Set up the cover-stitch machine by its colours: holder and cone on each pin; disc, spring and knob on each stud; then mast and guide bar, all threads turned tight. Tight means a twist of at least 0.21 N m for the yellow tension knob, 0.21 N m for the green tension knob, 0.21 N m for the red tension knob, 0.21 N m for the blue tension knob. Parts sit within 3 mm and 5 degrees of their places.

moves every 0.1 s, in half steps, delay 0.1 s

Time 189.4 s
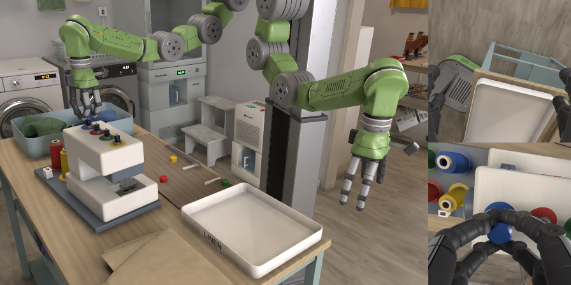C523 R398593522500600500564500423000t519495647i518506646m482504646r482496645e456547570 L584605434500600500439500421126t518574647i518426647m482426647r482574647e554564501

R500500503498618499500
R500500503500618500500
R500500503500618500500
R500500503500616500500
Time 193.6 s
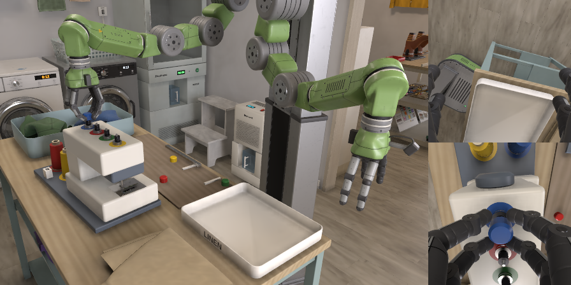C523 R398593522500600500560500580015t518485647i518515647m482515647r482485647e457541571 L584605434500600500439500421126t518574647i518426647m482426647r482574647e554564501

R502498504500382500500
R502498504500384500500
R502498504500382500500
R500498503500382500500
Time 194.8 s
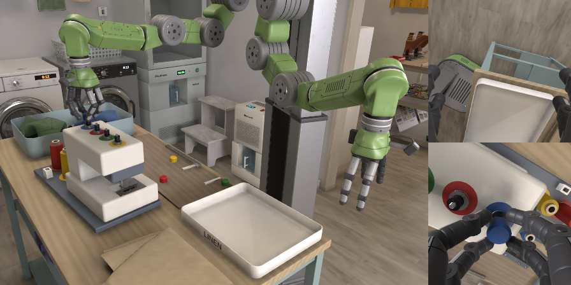C523 R398593522500600500405500530015t518485647i518515647m482515647r482485647e458533572 L584605434500600500439500421126t518574647i518426647m482426647r482574647e554564501

hold
Rt500505500i500494500m500494500r500505500
hold
Rt500505500i500494500m500494500r500505500
Rt500505500i500494500m500494500r500505500
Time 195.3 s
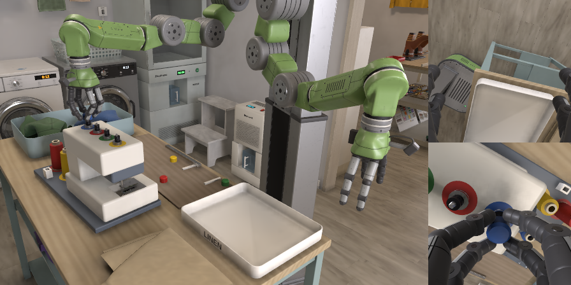C523 R398593522500600500405500531005t518489647i518510647m482510647r482489647e458533572 L584605434500600500439500421126t518574647i518426647m482426647r482574647e554564501

Rt500505500i500494500m500494500r500506500
Rt500506499i500494499m500498499r500506499
Rt500504497i500493496m500492496r500507496
Rt500508495i500487493m500486492r500512493
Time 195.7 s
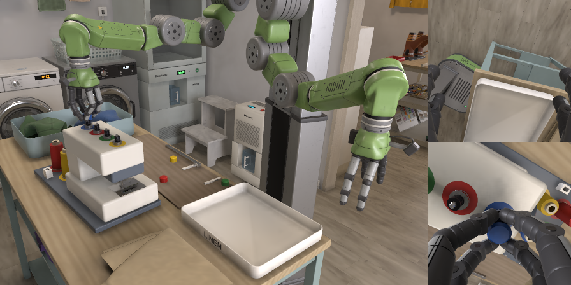C523 R398593522500600500405500531000t518492647i518507647m482507647r482492647e458533572 L584605434500600500439500421126t518574647i518426647m482426647r482574647e554564501

Rt500511494i500484491m500482490r500515491
Rm500483492r500515493
R503496502499520502500i500485492m500484492
R503498502499556502500
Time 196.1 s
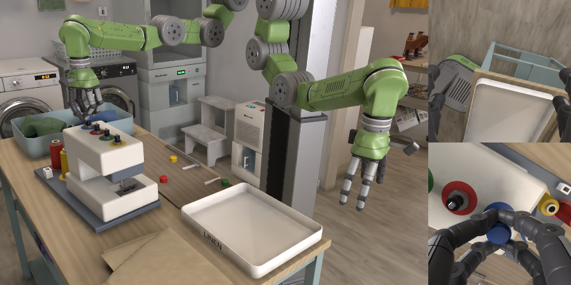C523 R398593522500600500407500536000t519493646i518505646m482505646r482494646e458534572 L584605434500600500439500421126t518574647i518426647m482426647r482574647e554564501

R503498502500588500500
R500498503500606500500
R500498503500614500500r500514493
R502498501500616500500
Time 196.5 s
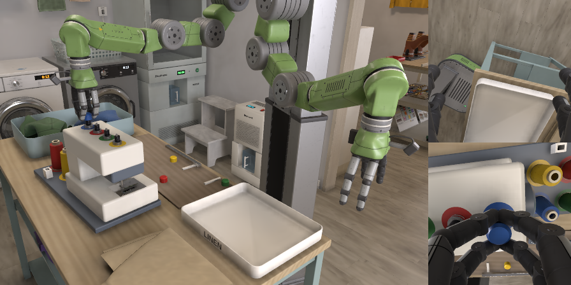C523 R398593522500600500447500585000t519493646i518505646m482505646r482494646e458536572 L584605434500600500439500421126t518574647i518426647m482426647r482574647e554564501

R502498501500618500500
R502498501499618502500
R500498503499618502500
R500498503500618500500
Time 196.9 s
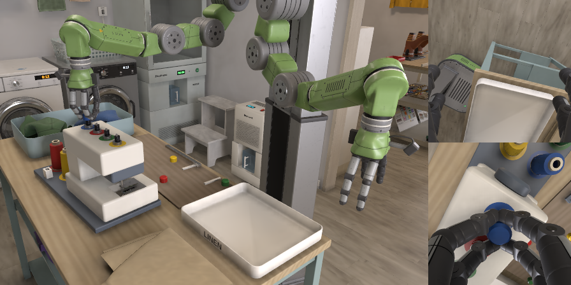C523 R398593522500600500543500590000t519493646i518505646m482506646r482494646e457541571 L584605434500600500439500421126t518574647i518426647m482426647r482574647e554564501

R500498503500618500500
R499498502500618500500
R499498502500618500500
R500498503500618500500
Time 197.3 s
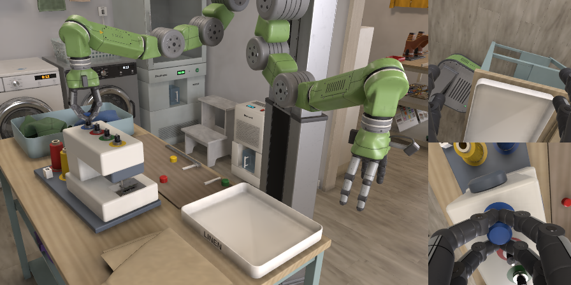C523 R398593522500600500597500524000t519494646i518505646m482506646r482494646e457544571 L584605434500600500439500421126t518574647i518426647m482426647r482574647e554564501

R500498503500618500500
R500498503500618500500
R500498503500618500500
R499498504500618500500
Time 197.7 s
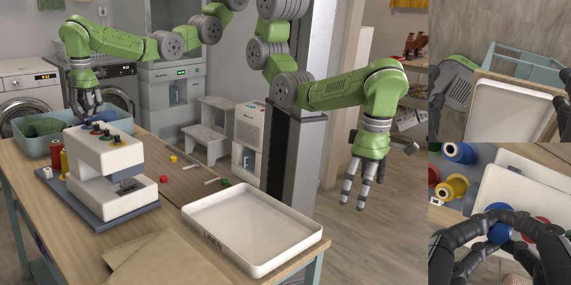C523 R398593522500600500580500439000t519494646i518505646m482506646r482494646e456546571 L584605434500600500439500421126t518574647i518426647m482426647r482574647e554564501

R499498504500618500500
R500498503500618500500
R499498504500618500500
R499498504500618500500
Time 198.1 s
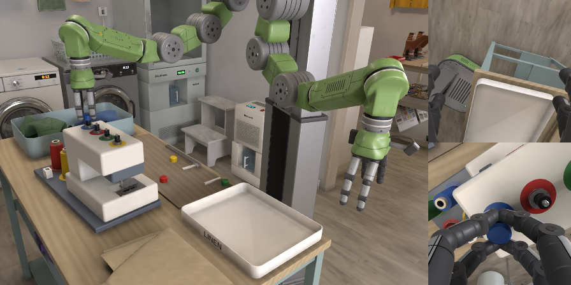C523 R398593522500600500514500401000t519493646i518505646m482505646r482494646e456547570 L584605434500600500439500421126t518574647i518426647m482426647r482574647e554564501

R500498503500618500500
R502498504500618500500
R502498504500618500500
R502498504500618500500
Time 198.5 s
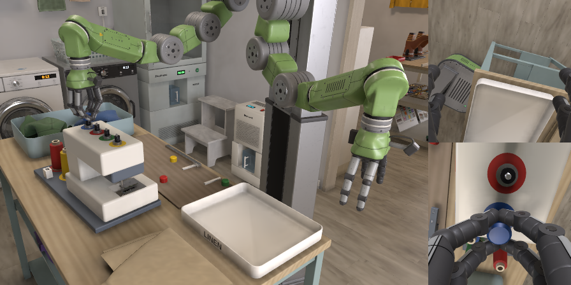C523 R398593522500600500424500435000t519493646i518505646m482505646r482494646e456548570 L584605434500600500439500421126t518574647i518426647m482426647r482574647e554564501

R502498504500612500500
R502498504500600500500
R502498504499572502500
R502498504499534502500
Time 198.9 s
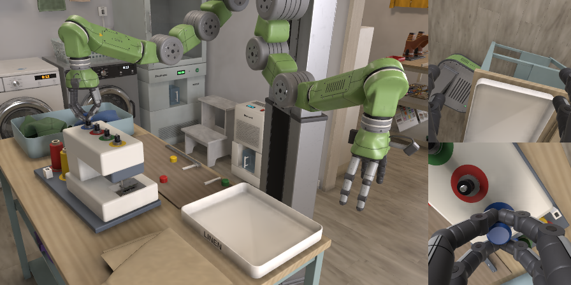C523 R398593522500600500400500501000t519493646i518505646m482505646r482494646e456549570 L584605434500600500439500421126t518574647i518426647m482426647r482574647e554564501

hold
hold
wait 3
R504496505
hold
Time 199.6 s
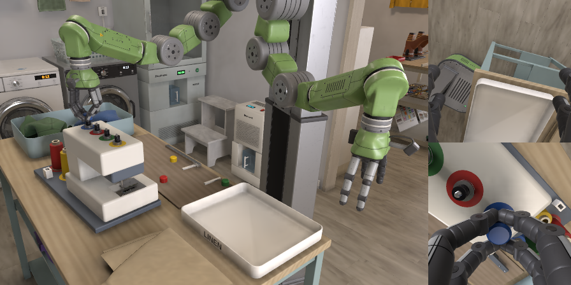C523 R398593522500600500400500505000t519494646i518505646m482506646r482494646e456550570 L584605434500600500439500421126t518574647i518426647m482426647r482574647e554564501

hold
hold
Rt499506497i500492496m500491495r500508496
R504494505t500501500i500499499m500498499r500502499
Rt500496501i500505501m500505501r500496501
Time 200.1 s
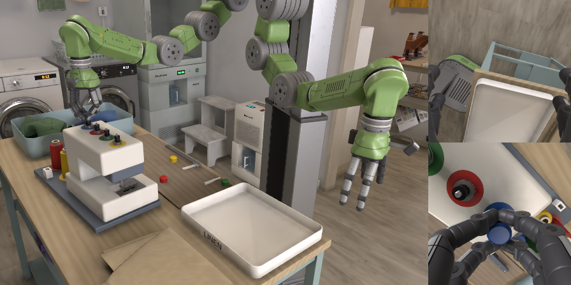C523 R398593522500600500400500505000t519493646i518506646m482506646r482494646e456550571 L584605434500600500439500421126t518574647i518426647m482426647r482574647e554564501

R502494504500494500500t500492501i500509501m500508501r500491501
R502494504500464500500t499492500i500510500m500508500
R502498504500428500500i500509500r500493500
R502502504500402500500t500499500i500504500r500497500
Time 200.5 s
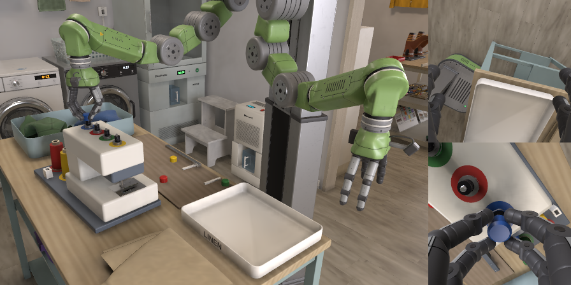C523 R398592523500600500401500486013t518485647i518514646m482514647r482486647e456549570 L584605434500600500439500421126t518574647i518426647m482426647r482574647e554564501

R502500501500390500500i500500501m500501500r500499500
R502498501500384500500i500498500
R502498501500382500500
R502498504500382500500
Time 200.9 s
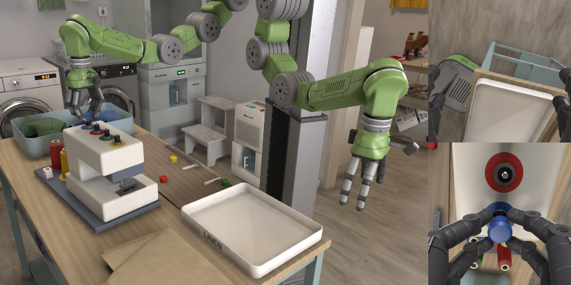C523 R398593522500600500454500411014t519485647i518515647m482515647r482484646e456548571 L584605434500600500439500421126t518574647i518426647m482426647r482574647e554564501

R502498504500382500500
R502498504500382500500
R502498504500382500500
R502498501500382500500
